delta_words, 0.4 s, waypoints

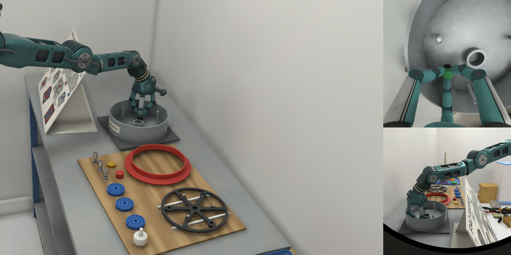R -84 899 1684, -1 100 -1, -87 -2 -49, 16, tips 0 -14 151, 15 9 152, -15 9 152. Base. Camera 945, 7 49 87, 99 -13 0

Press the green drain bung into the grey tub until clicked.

R down 4 near 1 tipleft 1 open 10t500530479i461481468m538481468 B500500500
